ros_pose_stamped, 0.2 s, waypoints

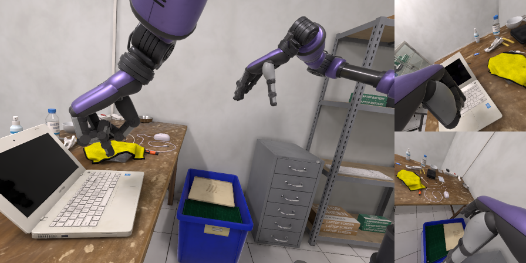R 659 67 333, 0 0 -100, 100 0 0, 168, tips 26 -19 216, 37 182 218, 7 183 219, -22 184 213, -49 181 180. L 731 723 134, 1 -16 -99, -56 -82 13, 0, tips 37 -77 140, 30 -83 218, 10 -77 130, -17 -70 116, -39 -68 104. Camera 172 932 350, 68 -70 -22, -69 -71 13
right_pose: {position: {x: 0.6594, y: 0.0673, z: 0.3327}, orientation: {x: 0.707, y: 0.707, z: 0.000, w: 0.001}}
right_gripper: {position: 0.1680}
right_thumb: {thumb_x: 0.0262, thumb_y: -0.0185, thumb_z: 0.2162}
right_index: {index_x: 0.0369, index_y: 0.1823, index_z: 0.2183}
right_middle: {middle_x: 0.0069, middle_y: 0.1831, middle_z: 0.2193}
right_ring: {ring_x: -0.0219, ring_y: 0.1838, ring_z: 0.2128}
right_little: {little_x: -0.0491, little_y: 0.1807, little_z: 0.1800}
left_pose: {position: {x: 0.7309, y: 0.7232, z: 0.1341}, orientation: {x: 0.954, y: -0.289, z: 0.026, w: 0.077}}
left_gripper: {position: 0.0000}
left_thumb: {thumb_x: 0.0373, thumb_y: -0.0775, thumb_z: 0.1403}
left_index: {index_x: 0.0304, index_y: -0.0831, index_z: 0.2178}
left_middle: {middle_x: 0.0105, middle_y: -0.0765, middle_z: 0.1299}
left_ring: {ring_x: -0.0174, ring_y: -0.0702, ring_z: 0.1157}
left_little: {little_x: -0.0391, little_y: -0.0680, little_z: 0.1044}

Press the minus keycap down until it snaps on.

right_pose: {position: {x: 0.6596, y: 0.0673, z: 0.3325}, orientation: {x: 0.707, y: 0.707, z: 0.000, w: 0.001}}
left_pose: {position: {x: 0.7393, y: 0.7291, z: 0.1210}, orientation: {x: 0.955, y: -0.291, z: 0.036, w: 0.043}}
left_thumb: {thumb_x: 0.0373, thumb_y: -0.0776, thumb_z: 0.1404}
left_index: {index_x: 0.0303, index_y: -0.0841, index_z: 0.2177}
left_middle: {middle_x: 0.0104, middle_y: -0.0766, middle_z: 0.1299}
left_ring: {ring_x: -0.0172, ring_y: -0.0699, ring_z: 0.1160}
left_little: {little_x: -0.0392, little_y: -0.0682, little_z: 0.1046}
